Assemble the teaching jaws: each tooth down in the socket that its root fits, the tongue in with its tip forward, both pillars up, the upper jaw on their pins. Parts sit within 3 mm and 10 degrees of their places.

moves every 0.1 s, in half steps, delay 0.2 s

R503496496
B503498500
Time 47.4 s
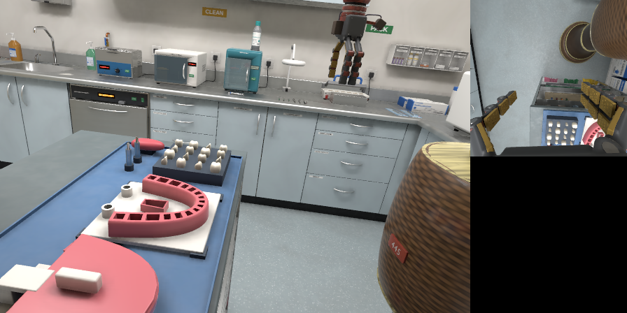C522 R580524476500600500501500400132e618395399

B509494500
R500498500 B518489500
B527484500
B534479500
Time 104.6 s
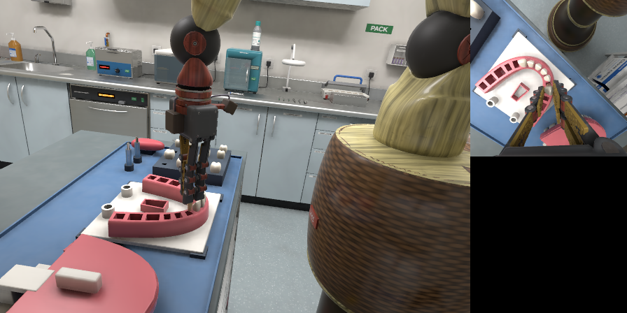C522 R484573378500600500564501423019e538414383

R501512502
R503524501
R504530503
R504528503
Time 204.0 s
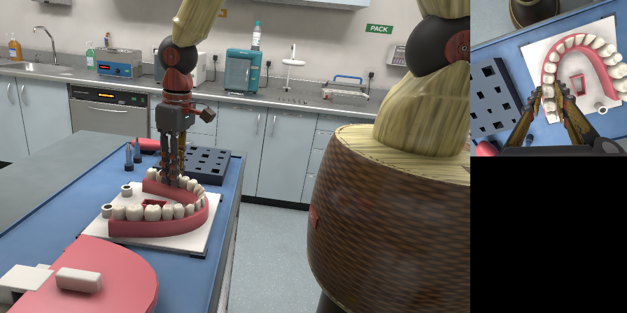C522 R471581409499600500465500406029e526424400

hold
hold
hold
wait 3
R504496500
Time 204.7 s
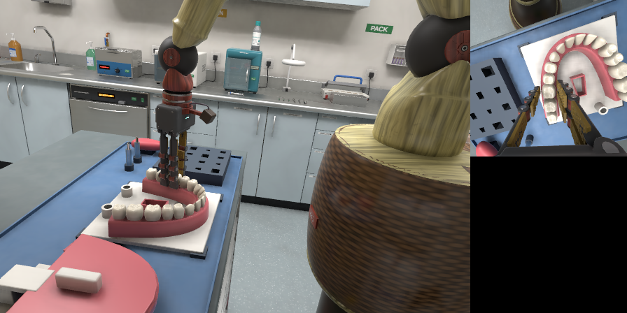C522 R471582409499600500465500406038e526424400

hold
hold
hold
R500470500
R498442505500498500500
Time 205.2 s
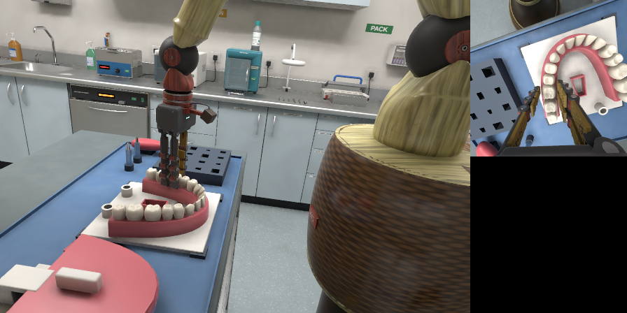C522 R471581409499600500465500406038e526423400

R484426532500494500500
R471436560499492498531
R450458587499492498500
R444484602499490498500
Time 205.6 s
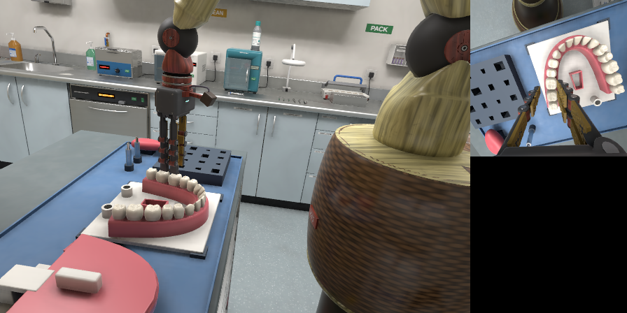C522 R468569415499600500468500405038e531418402

R442498607500490500500
R444500606501490502500
R446496605503490501500
R446496605503490501500
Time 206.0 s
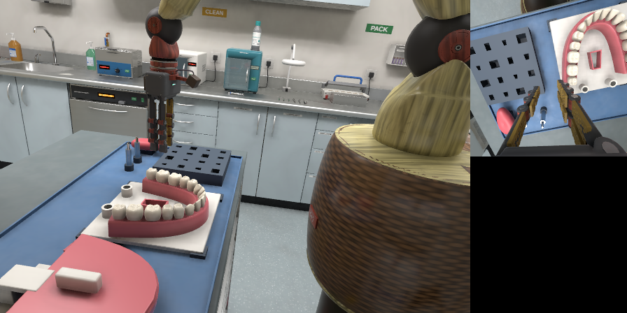C522 R458568433500600499473499404043e527421410

R446496605503490501500
R445498603501490502500
R442498602501492502500
R444500602503492501500
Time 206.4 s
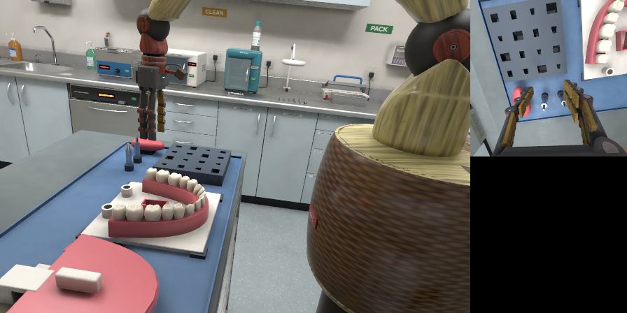C522 R445568458500600499481499402069e519433424

R449518594504490503500
R457538582504490503500
R473556550503492501500
R488556521
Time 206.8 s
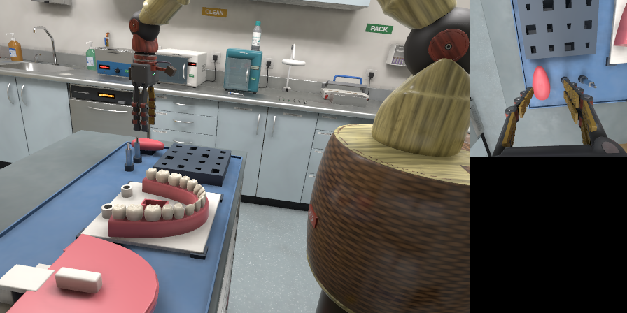C522 R434572478500600499488499401069e513447435

R500538500
R505510496502500504500
hold
hold
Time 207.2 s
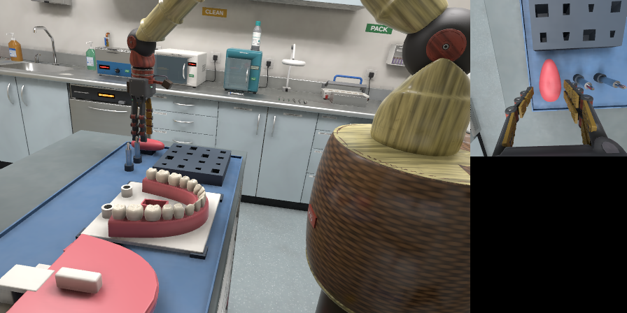C522 R432580481500600500490500401069e510454437

hold
hold
R500498496
hold
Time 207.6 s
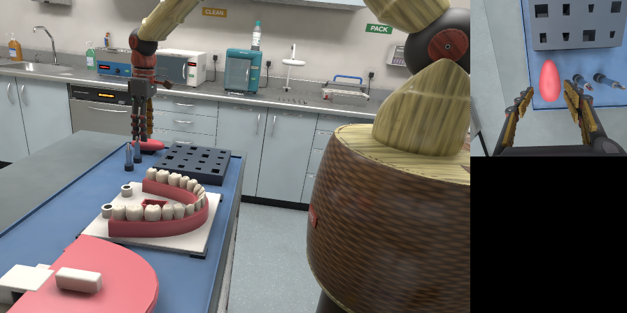C522 R432580481499600500490500401069e510453437

R502496495
hold
hold
R502496499
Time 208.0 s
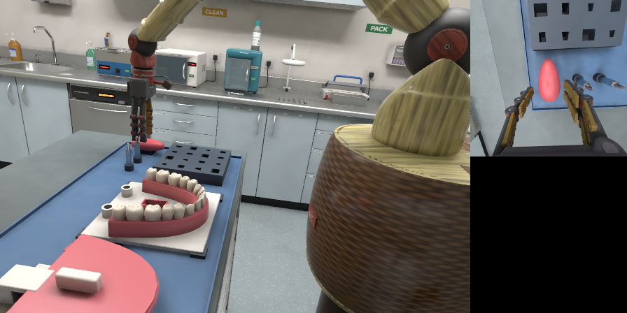C522 R432580480499600500490500401069e510453437

R502502499
R503514496
R502526495
R502530495
R501524497500500500460
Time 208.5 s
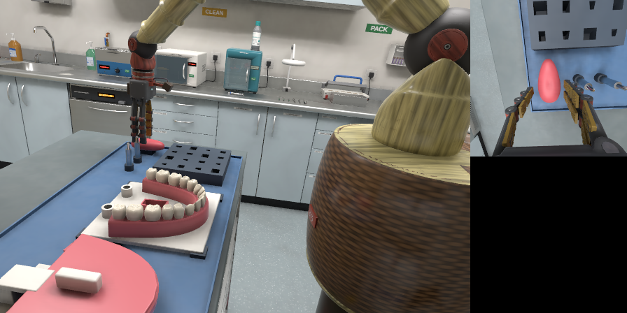C522 R432583480500600500490500401069e509456437

R504516498500500500460
R502504499501500502460
hold
hold
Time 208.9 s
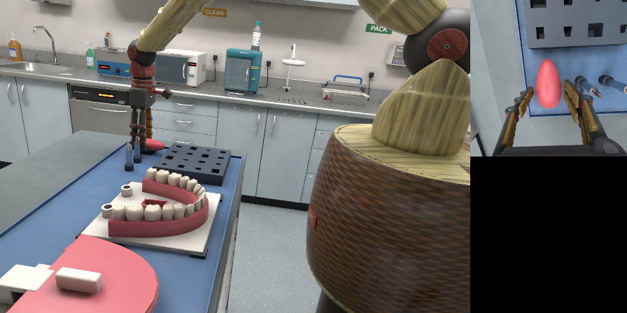C522 R432588480500600500490500401069e508458438

R504496498500500500460
R502496499500500500460
R502496499500500500490
R501498497500500500490
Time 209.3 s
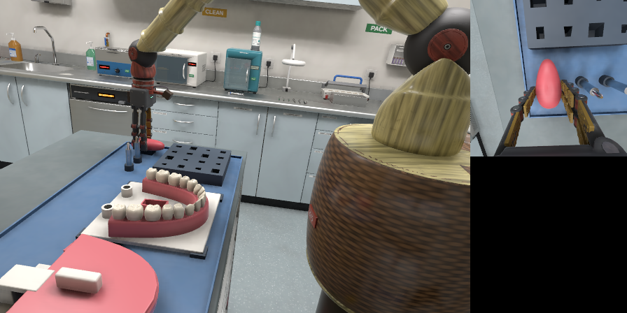C522 R432588480499600500490500401055e508458438

R503498496500500500490
hold
hold
R504474498
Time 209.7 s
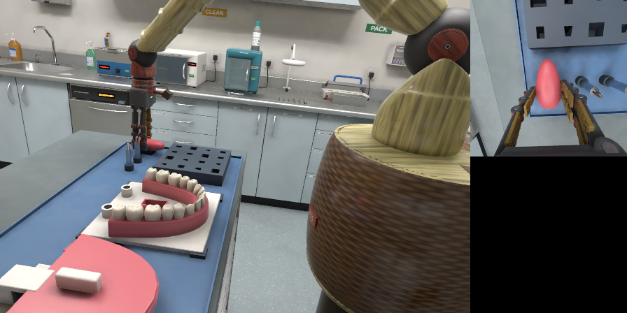C522 R432588480499600500490500401055e508458438

R504448498
R500408500
R504390494
R509388476
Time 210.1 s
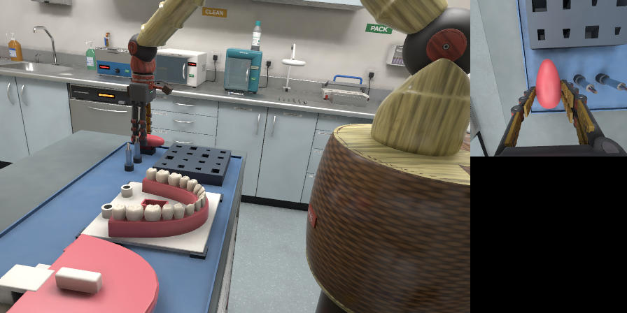C522 R432579480499600500490500401055e510452437

R518406449
R528444418
R536474397
R541494386
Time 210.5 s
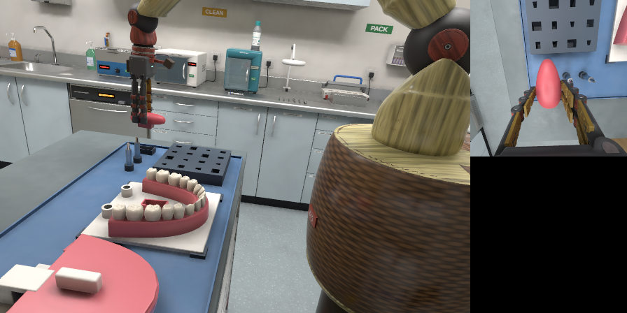C522 R435561471498600500490500401055e516437430

R539494386
R539494386
R539494386
R539494386
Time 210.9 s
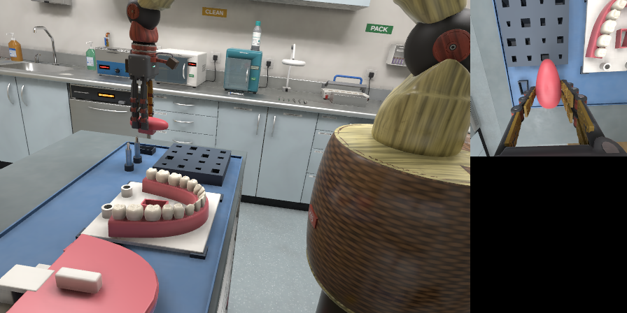C522 R443561448499600501490500401055e521427418

R539496386
R540496388
R540496388
R540494388
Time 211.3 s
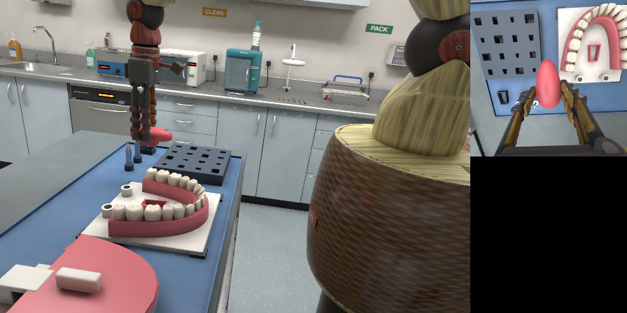C522 R450561425499600501490500401055e526421406

R540496388
R538502389
R537516394
R528548423
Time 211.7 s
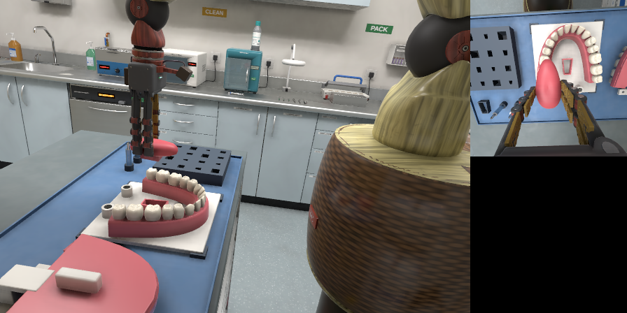C522 R458561402499600501489501401055e530416395

R517578457
R508584485
R502564499
R502532504
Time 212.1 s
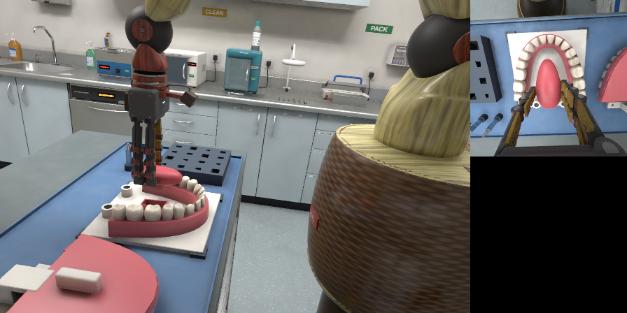C522 R461575391500600500490500401055e525422390

hold
hold
hold
hold
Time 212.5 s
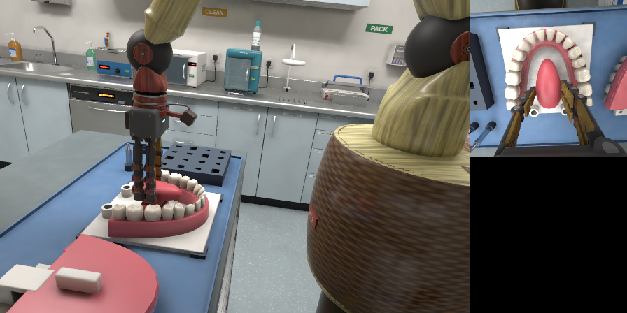C522 R462579391499600500490500401055e523425390

hold
R499498503
R500496504
hold
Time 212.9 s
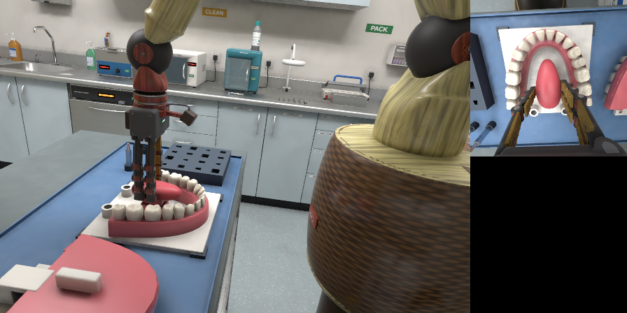C522 R461580391499600500490500401055e523425390

hold
hold
R505498502
R507500501
R507502501
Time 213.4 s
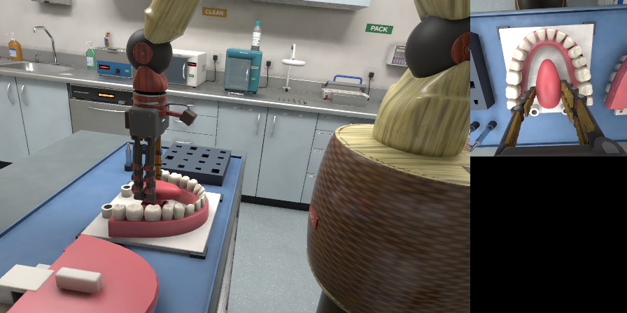C522 R461580391499600500490500401055e523425390

R504502500
R503504501
R501504502
R501502502
